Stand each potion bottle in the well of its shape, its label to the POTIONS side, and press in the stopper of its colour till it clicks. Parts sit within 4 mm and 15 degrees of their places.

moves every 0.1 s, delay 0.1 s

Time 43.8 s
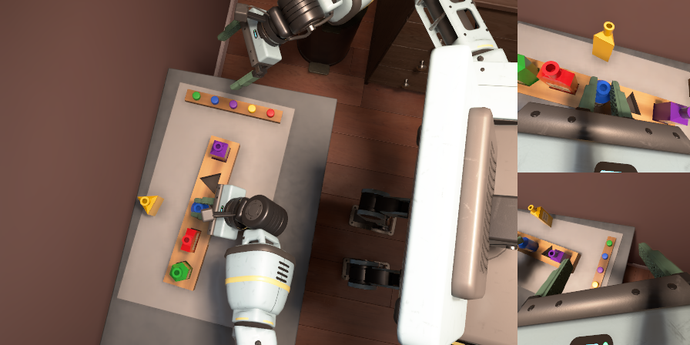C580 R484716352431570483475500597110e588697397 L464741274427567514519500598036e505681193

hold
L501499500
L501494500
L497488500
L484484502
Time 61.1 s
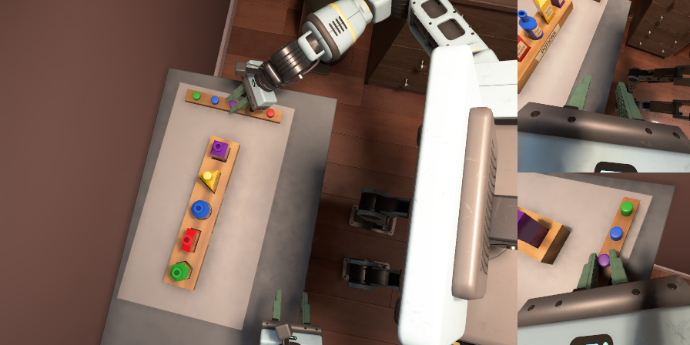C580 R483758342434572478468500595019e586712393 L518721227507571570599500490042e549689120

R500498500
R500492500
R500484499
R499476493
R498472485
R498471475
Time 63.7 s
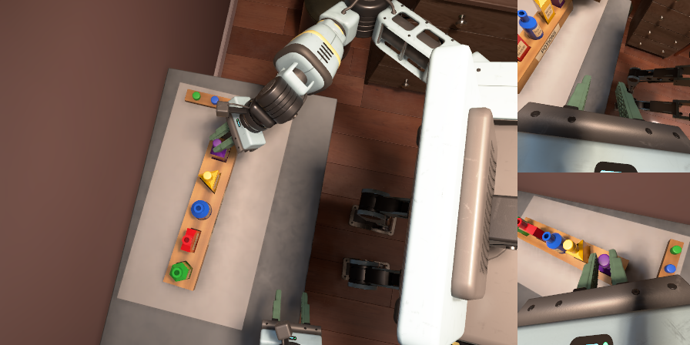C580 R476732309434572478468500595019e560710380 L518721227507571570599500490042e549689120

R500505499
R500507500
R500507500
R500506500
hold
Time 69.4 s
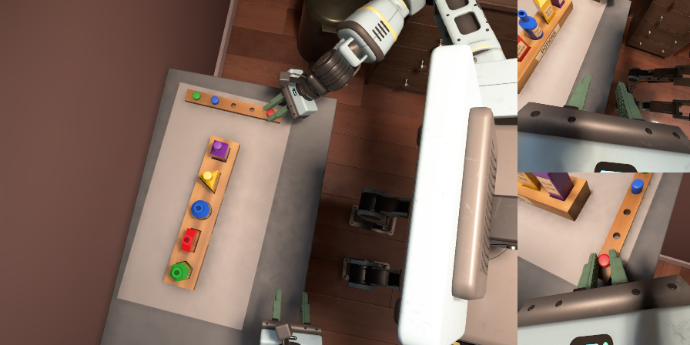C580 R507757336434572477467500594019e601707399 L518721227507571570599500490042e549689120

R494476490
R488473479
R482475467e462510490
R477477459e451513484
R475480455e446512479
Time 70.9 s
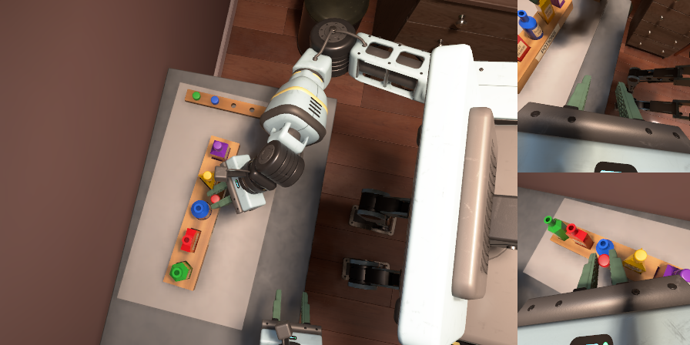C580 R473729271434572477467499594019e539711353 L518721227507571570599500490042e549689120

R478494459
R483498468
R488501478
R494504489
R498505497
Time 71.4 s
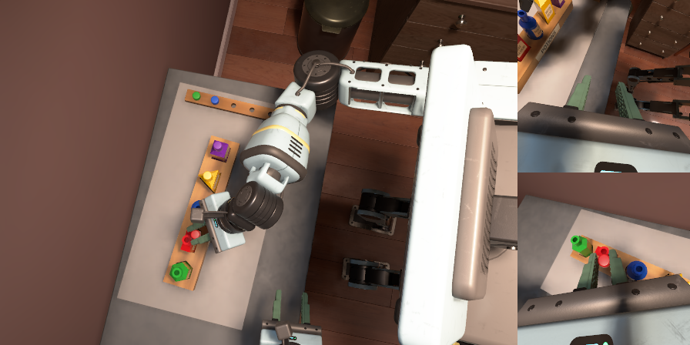C580 R465728256434571477467499594019e533709337 L518721227507571570599500490042e549689120

R500504501
R500502501
hold
hold
R492500498
R485501495
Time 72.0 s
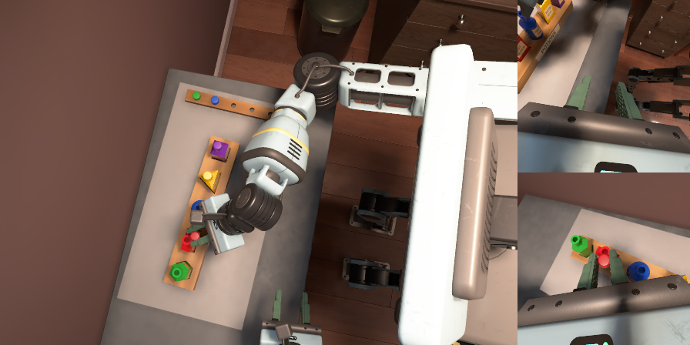C580 R465729256434571477467500594019e533709337 L518721227507571570599500490042e549689120

R485502495
R490502496
R495502499
R499503500
R500505500
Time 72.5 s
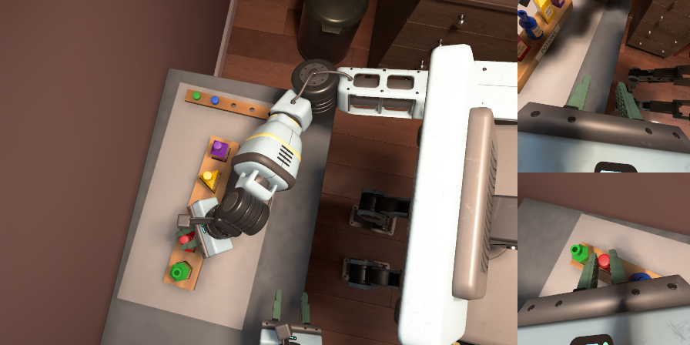C580 R459730254434571477467500594019e532709333 L518721227507571570599500490042e549689120

R500507500
R500507500
R501506500
hold
R500502500
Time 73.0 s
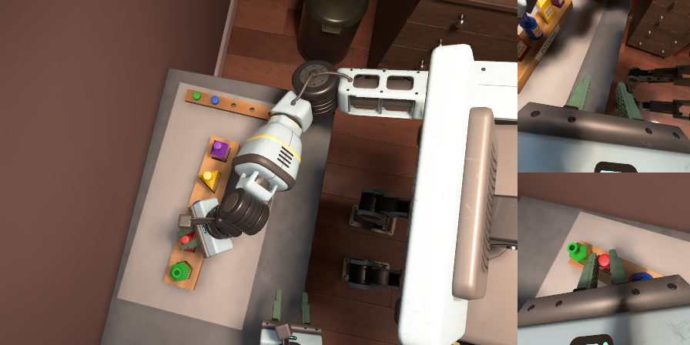C580 R459733254434571477467500594019e533711334 L518721227507571570599500490042e549689120

R500501500500500499500
hold
hold
R500500500500500500513
hold
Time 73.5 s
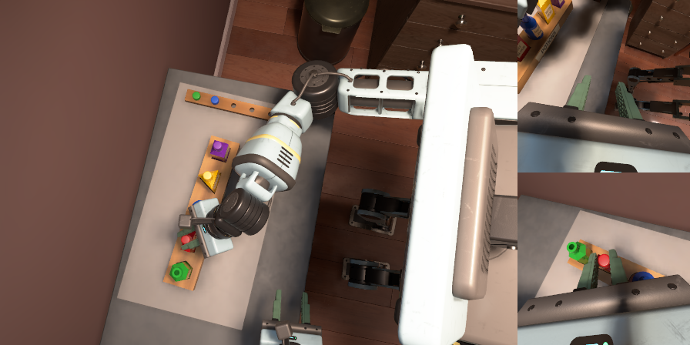C580 R459733254434572477467500594019e533711333 L518721227507571570599500490042e549689120

hold
hold
R500499500
R499492500
R499485501
R497489509
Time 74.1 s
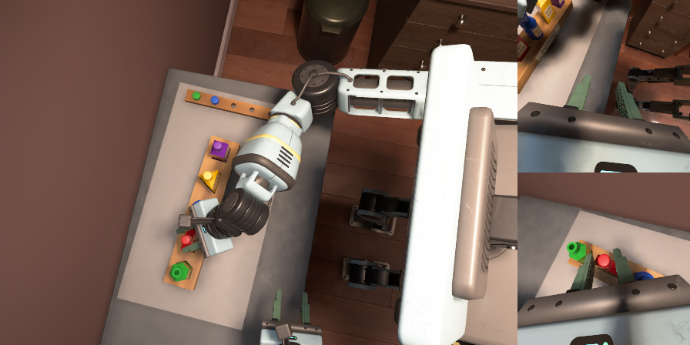C580 R459731254434572477467500594032e532709333 L518721227507571570599500490042e549689120

R495498517
R496508514
R498514505
R500522500
R501531500
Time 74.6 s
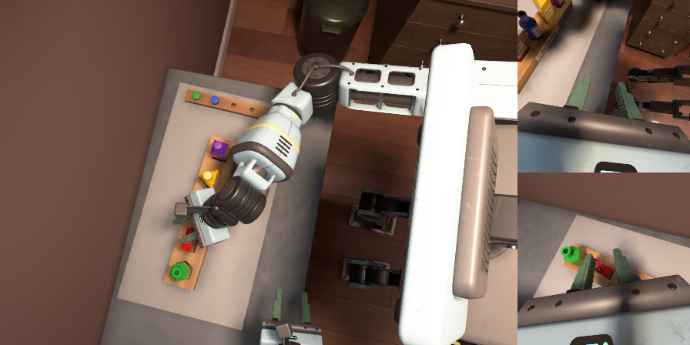C580 R458730259433570476467501594032e534711337 L518721227507571570599500490042e549688120

R500533502
hold
hold
hold
R499515503
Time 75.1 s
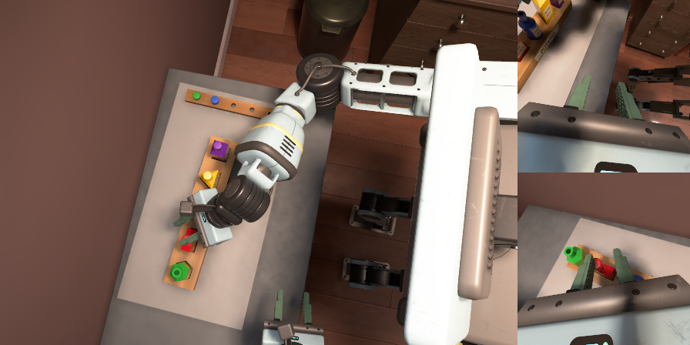C580 R458731258431567473466503594032e534712338 L519721227507571570599501490042e549689120

R499501505506501494510
R498497512
R502497522503501499500e503493517
R506497536
R507498545
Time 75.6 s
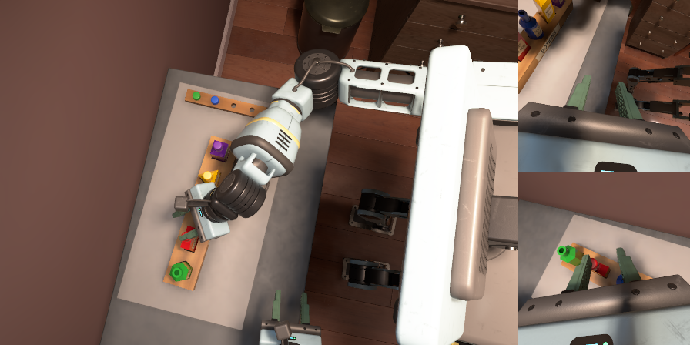C580 R459730265434571477467500595042e535709345 L518721227507571570599500490042e549689120

R507499550500500500500
R508499551
R509500552
R509501552
R508503552500501501500e529496538
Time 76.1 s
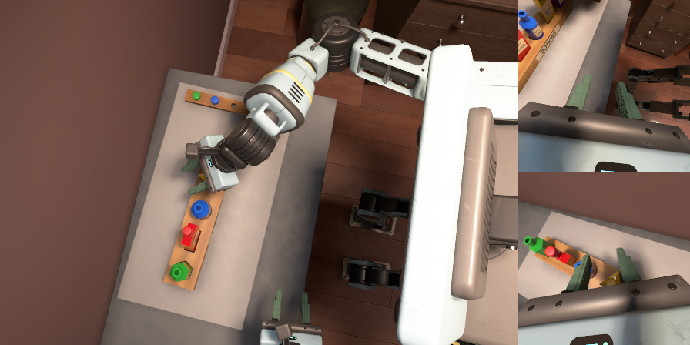C580 R463729293433571477468500595042e548711367 L518721227507571571599500490042e549689120

R508504552e530498534
R508506552e531499531
R509509552e532500528
R508512551e533499526
R508516550e533499523
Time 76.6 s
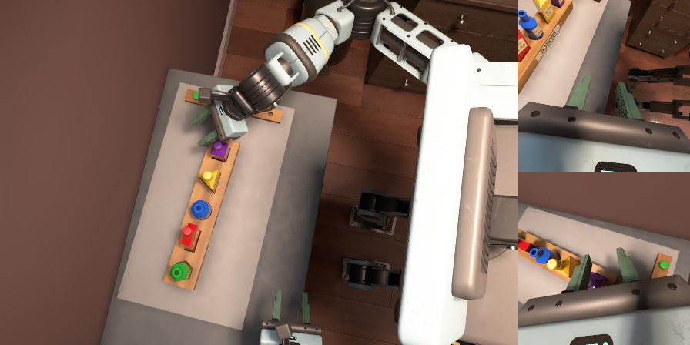C580 R467732321433570477468500595042e565710384 L518721227507571570599500490042e549689120

R508521547
R507526543501500501500
R506531532
R504532521500501500500
R502527511
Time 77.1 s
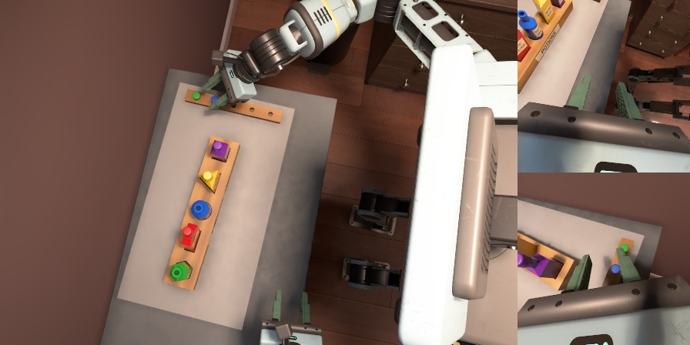C580 R471746343432570477468500595042e578712390 L518721227507571570599500490042e549689120

R501519505
R501510502
hold
hold
hold
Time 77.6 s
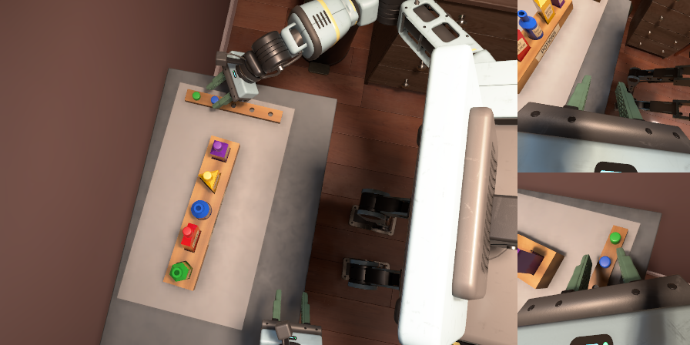C580 R471753345432570478469500595042e579714390 L518721227507571570599500490042e549689120

R498507498500499501500
R498513498500499501489
R499513499
R500508500
hold
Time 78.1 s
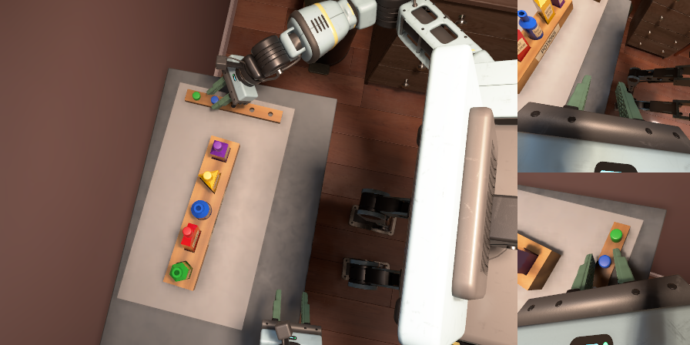C580 R470758344432569477468500595031e579716389 L518721227507571570599500490042e549689120

R500501500
R500500500500500500469
hold
hold
hold
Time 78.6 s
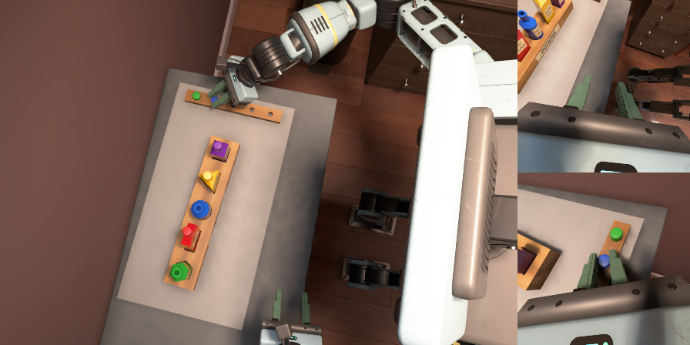C580 R470758344432569477468500595018e579716389 L518721227507571570599500490042e549689120

R500499500
R499492500
R499483499
R500472494e496488503
R500466487e493486502
R499463474
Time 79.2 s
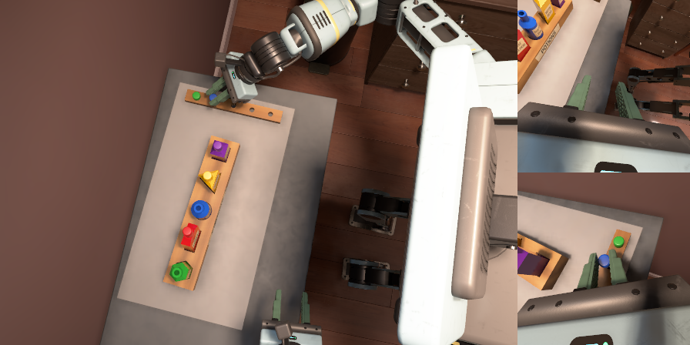C580 R470747342432569477468500595018e577712390 L518721227507571570599500490042e549689120

R499464462
R500469455
R500474452499500500500
R499477449
R499481448e468496477
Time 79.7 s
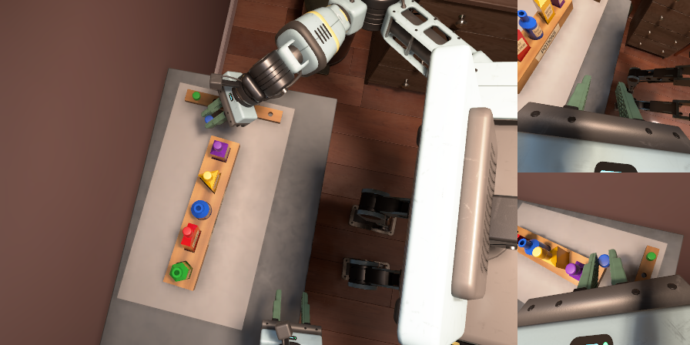C580 R471731318432569477468500595018e564711383 L518721227507571570599500490042e549689120

R499484447e467495474
R500487446e467497470
R500491445e469500468
R500495446
R500502449
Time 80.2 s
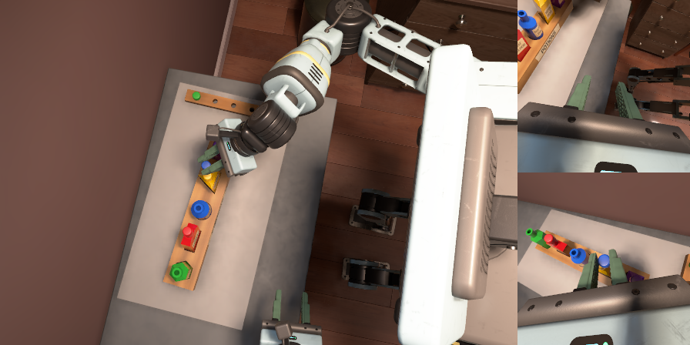C580 R471725289432569477468500595018e547709366 L518721227507571570599500490042e549689120

R500508455
R500514469
R500516483
R500513494
R501508498
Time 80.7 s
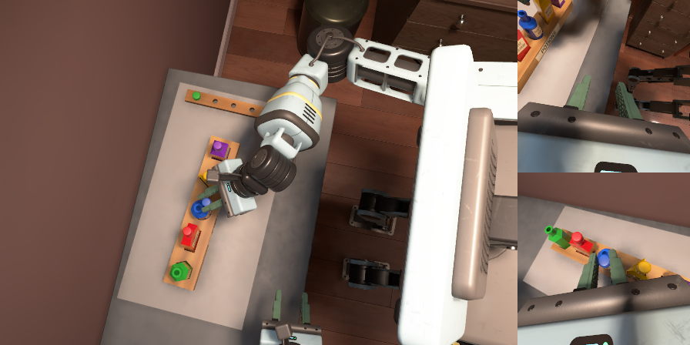C580 R471731274431569477468500595019e541713355 L518721227507571570599500490042e549689120

R501504500
R500502500
hold
hold
hold
R492500498
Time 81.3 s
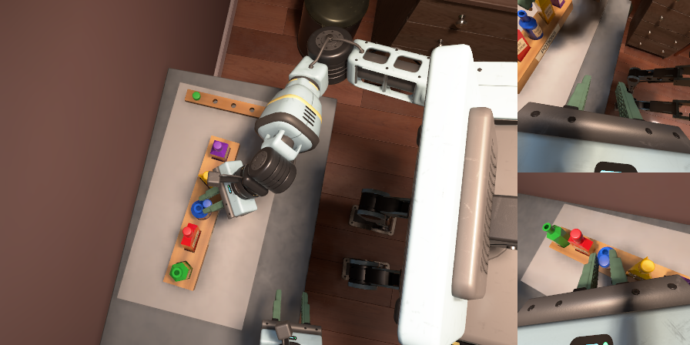C580 R471732274431569477468500595019e541714355 L518721227507571570599500490042e549689120

R484501496
R484502495
R490502496
R496503499
R499503500
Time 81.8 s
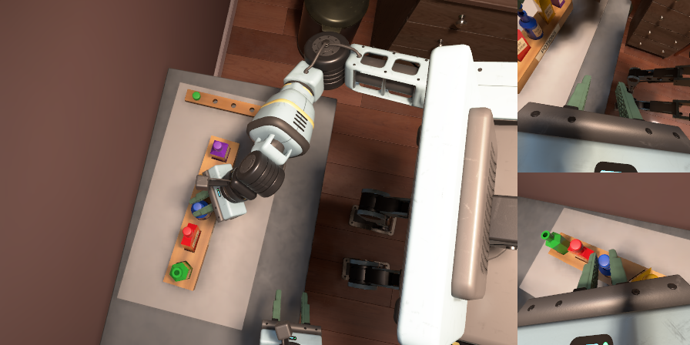C580 R465733272432569477468500595019e539714351 L518721227507571570599500490042e549689120

R500505500
R500506500
R500507500e501500501
R500507500
hold
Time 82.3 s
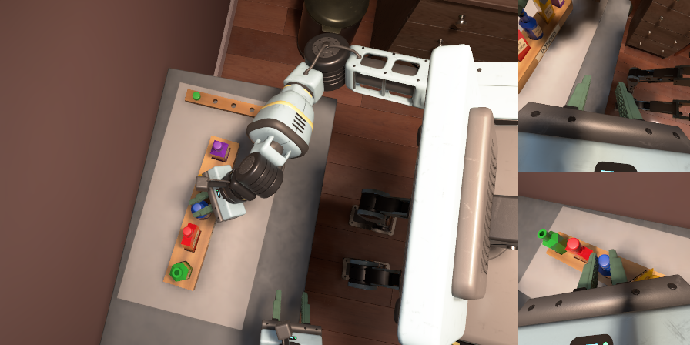C580 R465736272431569477468500595019e540715351 L518721227507571570599500490042e549688120

hold
hold
R500500500500500500513
hold
hold
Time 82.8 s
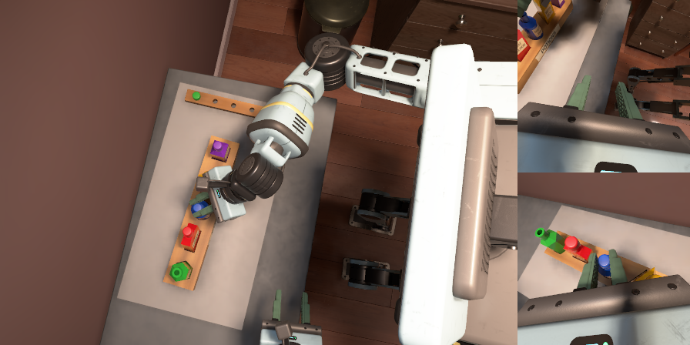C580 R465737272431569477468500595032e540715351 L518721227507571570599500490042e549688120

hold
R500496500
R500488500
R498486505
R495493515
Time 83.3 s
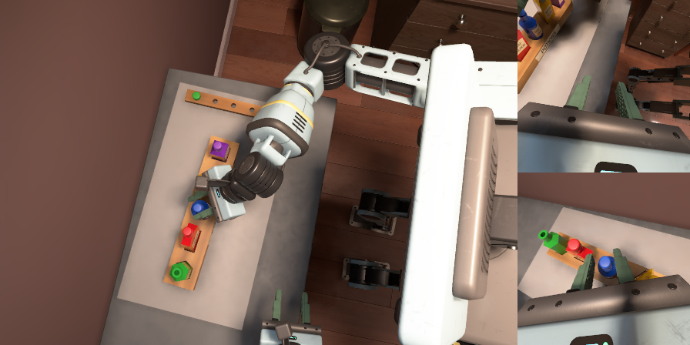C580 R465733273431569477468500595032e539713352 L518721227507571570599500490042e549688120

R495503517
R498510509
R500517501
R501526500
R501531501
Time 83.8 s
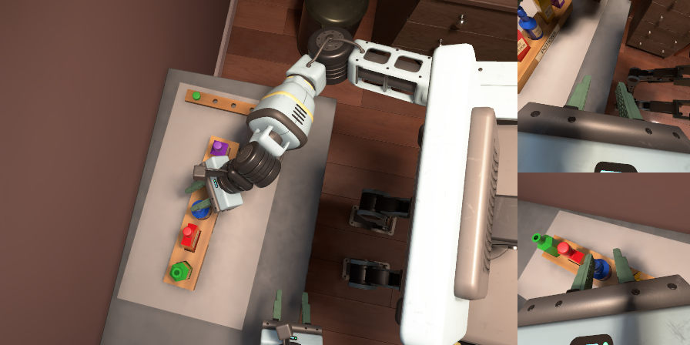C580 R463734277429566475468501595031e542715355 L518721227507571570599501490042e549688120

R501531502
hold
hold
hold
R500514503
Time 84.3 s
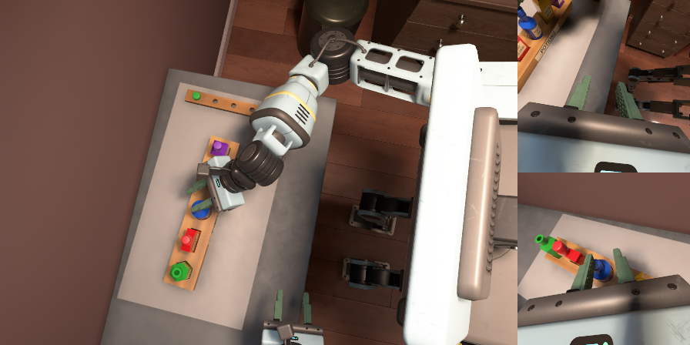C580 R463734276428564474468503595032e543717356 L518721227507571570599501490042e549688120

R500498504505500494510
R497490510504500496500
R497485518e501485511
R499490533
R498498545
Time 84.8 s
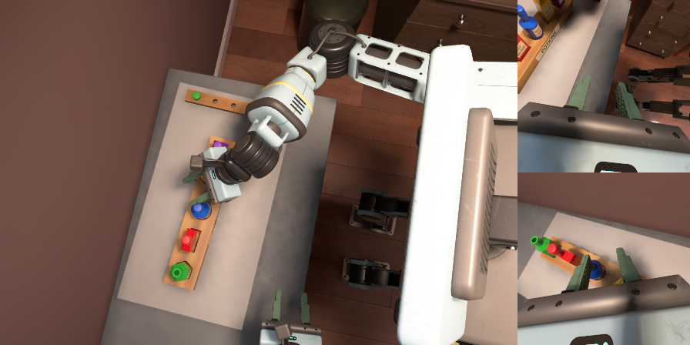C580 R463730285431569477468500595042e544711360 L518721227507571570599500490042e549689120

R497506552500500501500
R497509554
R497512555
R497513554500501501500e526499527
R497516554e526499524
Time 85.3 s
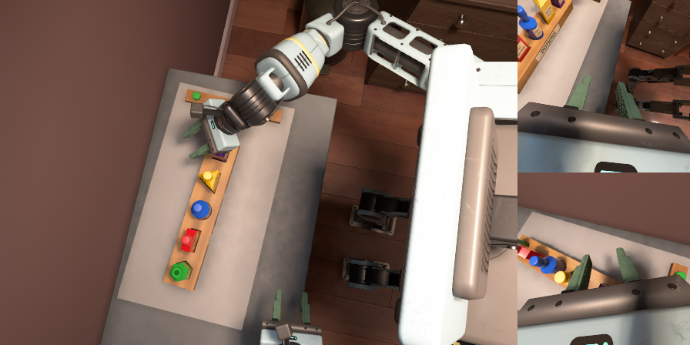C580 R461735314430568477468500595042e557712377 L518721227507571570599500490042e549689120

R497517553500500501500e525500520
R497520552e523501517
R498523550
R498523543
R498522535500500501500
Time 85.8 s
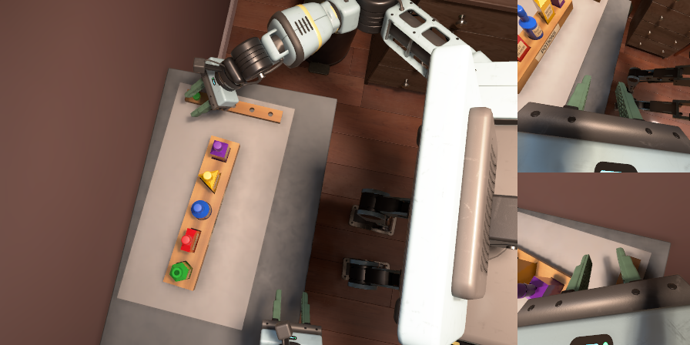C580 R459746341430567476468500595042e569713385 L518721227507571570599500490042e549689120

R499520522
R500516513
R500509505
hold
hold
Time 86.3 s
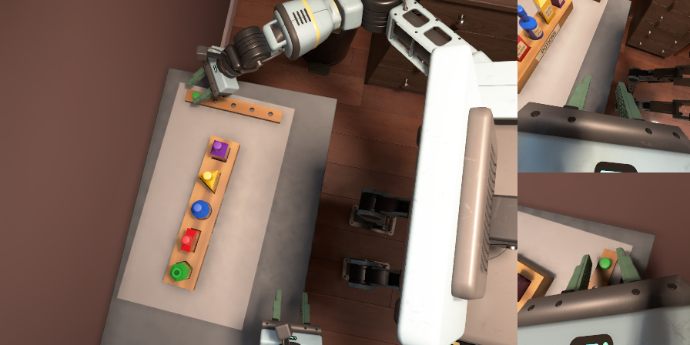C580 R458752348429567476468500595042e571715386 L518721227507571570599500490042e549689120

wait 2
R500508499
R500515498500501500489
R500514499
R500508500
hold
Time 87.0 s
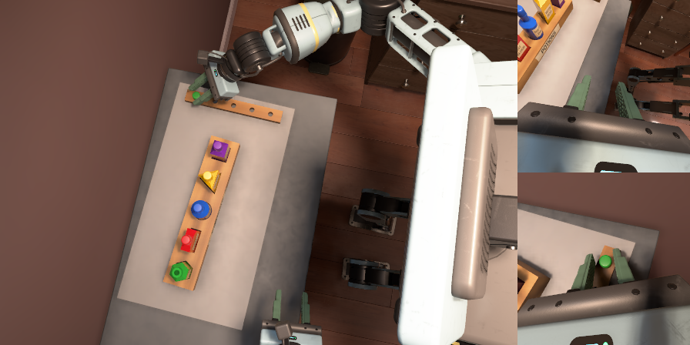C580 R458757347429567477469500595031e571717385 L518721227507571570599500490042e549689120

R500501500
R500500500500500500469
hold
hold
hold
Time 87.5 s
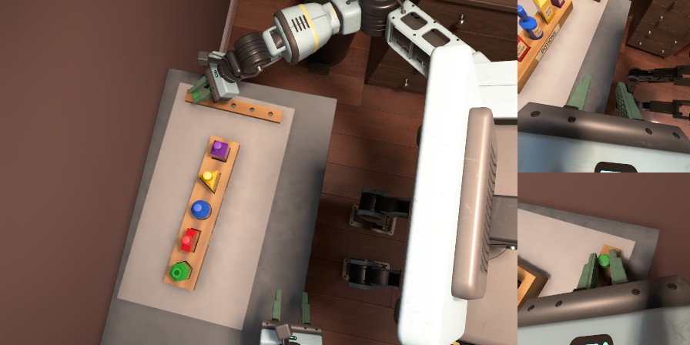C580 R458758347429567477469500595018e571717385 L518721227507571570599500490042e549689120

R500499500
R500492500
R499484499
R499477489
R500474476
R500474463e486492494
